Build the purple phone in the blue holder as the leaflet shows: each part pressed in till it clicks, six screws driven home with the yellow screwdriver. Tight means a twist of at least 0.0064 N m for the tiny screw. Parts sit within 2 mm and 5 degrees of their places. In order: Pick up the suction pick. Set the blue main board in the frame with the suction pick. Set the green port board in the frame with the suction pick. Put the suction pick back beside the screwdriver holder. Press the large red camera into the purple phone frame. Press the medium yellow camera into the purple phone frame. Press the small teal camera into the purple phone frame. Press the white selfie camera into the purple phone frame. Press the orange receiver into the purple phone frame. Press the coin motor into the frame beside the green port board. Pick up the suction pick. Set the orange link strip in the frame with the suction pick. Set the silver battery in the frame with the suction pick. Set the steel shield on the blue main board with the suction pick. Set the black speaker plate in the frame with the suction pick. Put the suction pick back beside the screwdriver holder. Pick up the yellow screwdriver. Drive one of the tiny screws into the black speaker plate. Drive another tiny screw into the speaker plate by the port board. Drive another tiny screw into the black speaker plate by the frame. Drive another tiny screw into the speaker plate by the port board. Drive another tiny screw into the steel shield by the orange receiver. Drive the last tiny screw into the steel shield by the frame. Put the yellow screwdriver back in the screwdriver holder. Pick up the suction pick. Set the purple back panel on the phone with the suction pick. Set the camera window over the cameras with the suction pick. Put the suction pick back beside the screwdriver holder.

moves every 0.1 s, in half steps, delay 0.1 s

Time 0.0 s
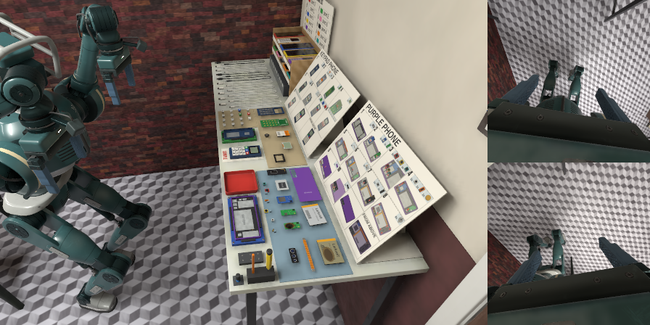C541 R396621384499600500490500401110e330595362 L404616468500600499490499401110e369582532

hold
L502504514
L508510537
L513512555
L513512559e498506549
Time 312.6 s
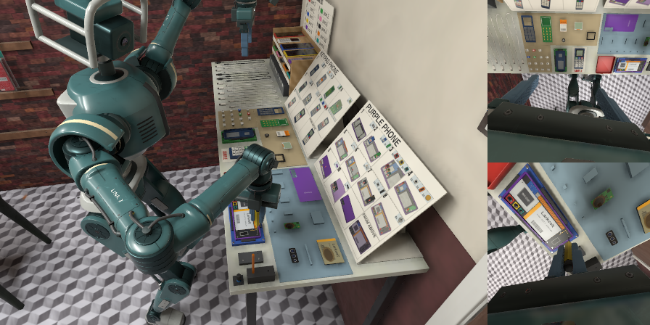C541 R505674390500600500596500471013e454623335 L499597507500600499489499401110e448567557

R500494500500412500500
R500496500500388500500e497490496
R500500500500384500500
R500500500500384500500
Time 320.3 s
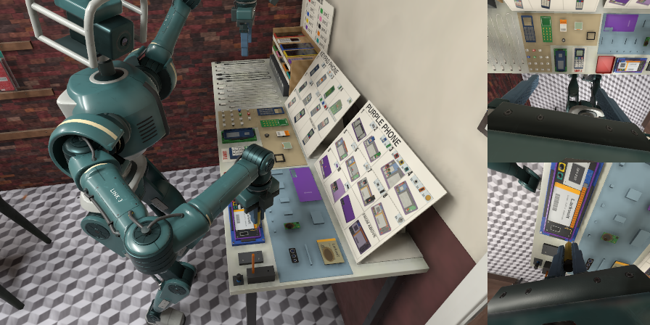C541 R504674390500600500586500551013e454623335 L499597507500600499489499401110e448566557

R500508500500618500500
R500508500500610500500
R500502500500572500500
R500498500500520502500
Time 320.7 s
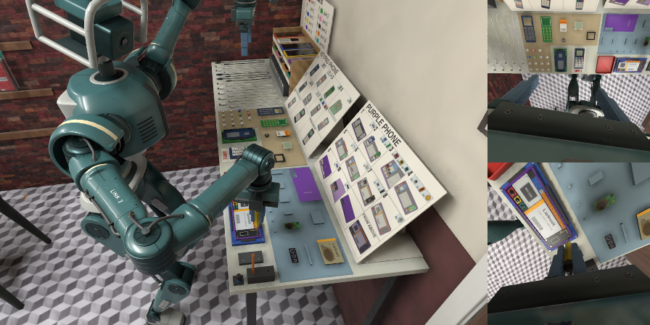C541 R504674390500600500596500472013e454624335 L499597507500600499489499401110e448567557

R500496500500458502500
R500496502500412500500
R500498502500390500500
R500498500500384500500
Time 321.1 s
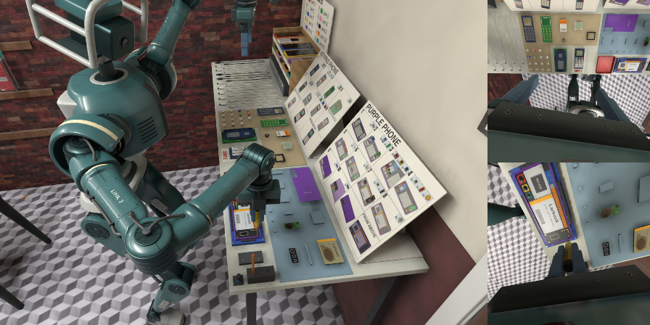C541 R504673390499600500599501512013e454624335 L499597507500600499489499401110e448567557

R500500498500382500500
R498500498500384500500e495492495
R498500500500386500500
R500498500500386500500
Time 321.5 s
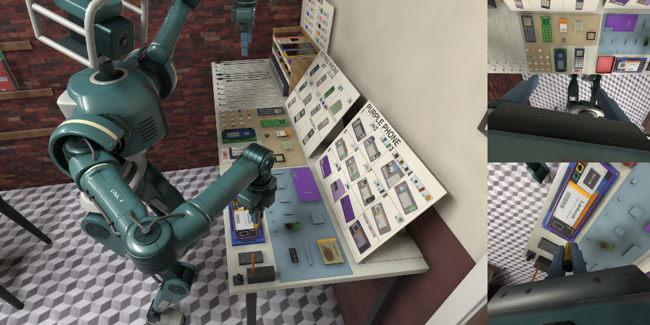C541 R504673390500600500546500589013e454622335 L499597506500600499489499401110e448566557

R500500500500384500500
R500500500500382500500
R500500500500384500500
R502500500500384500500
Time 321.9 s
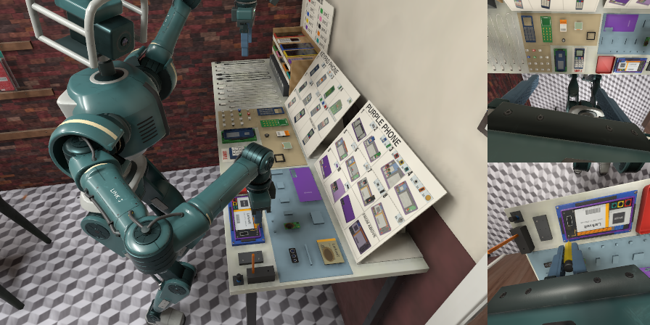C541 R504673390500600499474500596013e454623335 L499597507500600499489499401110e448566557

R502500498500384502500
R500500498500384502500e497492496
R500500500500384500500
R500500500500384500500
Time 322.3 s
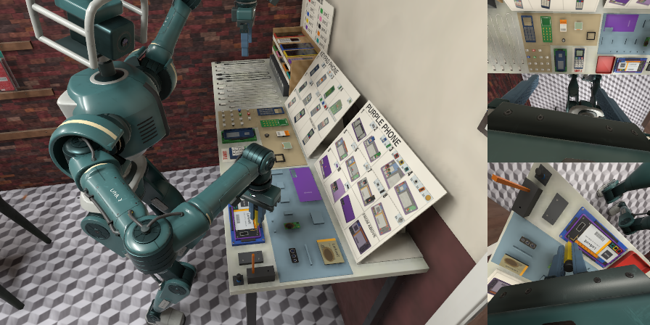C541 R504673390500600500410500544013e454622335 L499597507500600499489499401110e448567557

R502500500500382500500
R502502500500384500500
R500500500500384500500
R500500500500384502500
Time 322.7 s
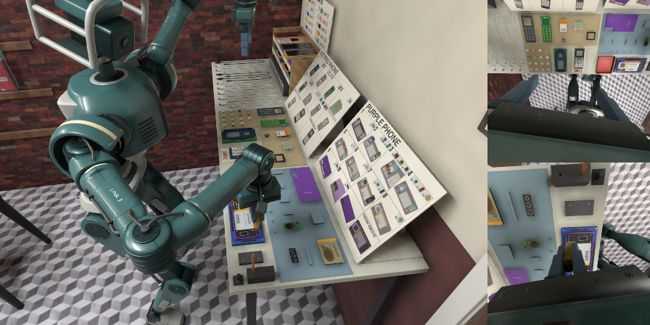C541 R505673390500600500408500461013e454622335 L499597507500600499489499401110e448567557

R500500500500384502500e502492502
R500500502500384500500
R500500502500384500500
R500502500500384500500
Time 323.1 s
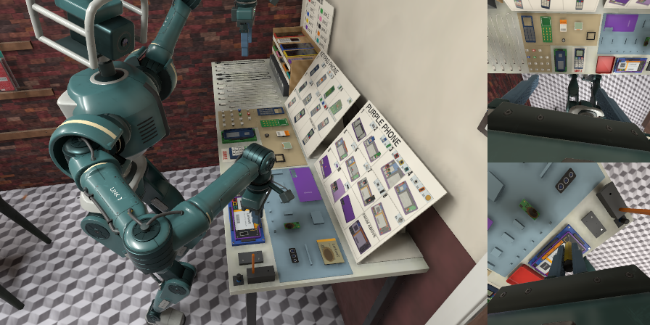C541 R505673390500600500469500405013e454621335 L499597507500600499489499401110e448567557

R500502500500384500500
R500504500500392500500
R500504502500432500500
R500504500500474500500
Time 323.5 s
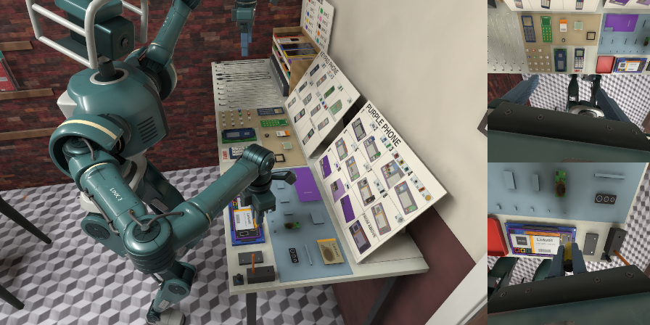C541 R505674390500600500546500411013e454622335 L499597507500600499489499401110e448567557

R500506500
R500508500
R500510500
hold
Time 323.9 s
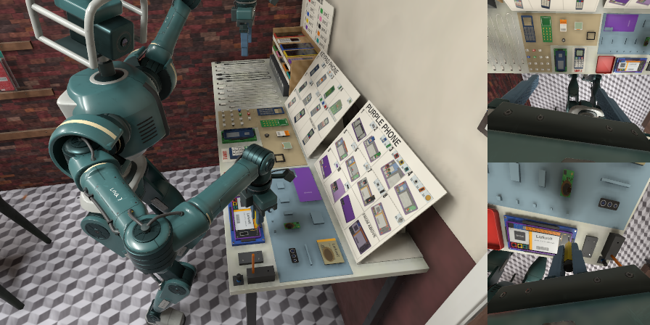C541 R505674390500600500550500414013e454622335 L499597507500600499489499401110e448567557

hold
hold
hold
hold
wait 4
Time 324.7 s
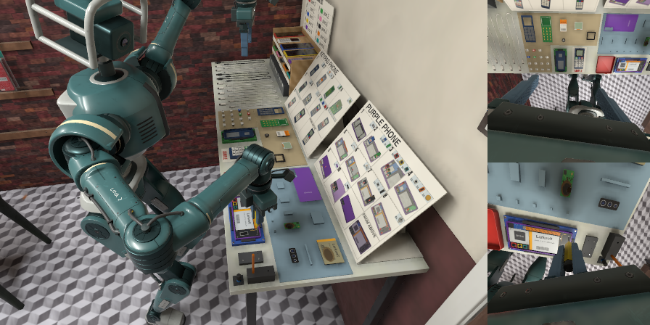C541 R505674390500600500550500414013e454622335 L499597507500600499489499401110e448567557

hold
hold
hold
hold
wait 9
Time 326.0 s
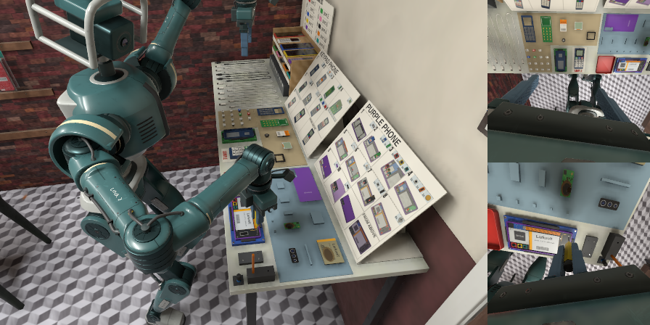C541 R505674390500600500550500414013e454622335 L499597507500600499489499401110e448567557

hold
hold
hold
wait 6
R500510500500548500500
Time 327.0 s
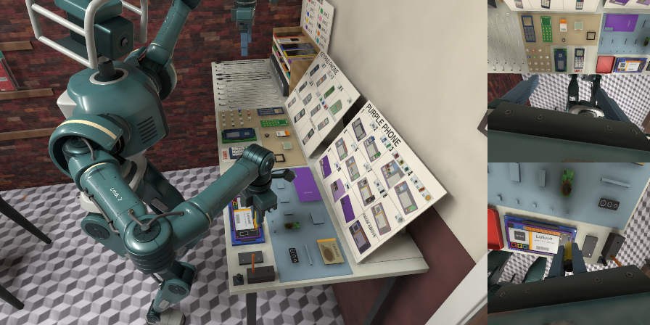C541 R505674390500600500550500414013e454622335 L499597507500600499489499401110e448567557

R500510498500596500500
R500510498500614500500e498502498
R500510498500618500500e498500498
R500510498500618500500e500500500
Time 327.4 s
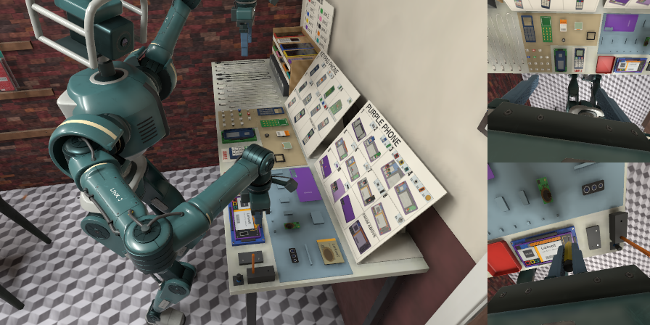C541 R505674390500600500499500400013e454622335 L499597507500600499489499401110e448567557

R500510498500620500500
R500510498500620500500
R500510498500618500500
R500510500500618500500
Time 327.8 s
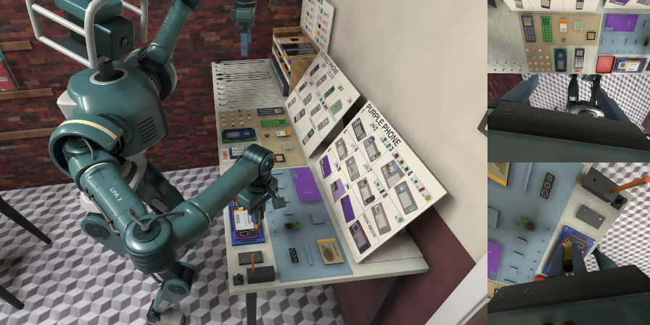C541 R505674390500600500417500444013e454622335 L499597507500600499489499401110e448567557

R498510500500618500500
R498510500500618500500
R498510500502616500500e498500498
R500510500502618500500
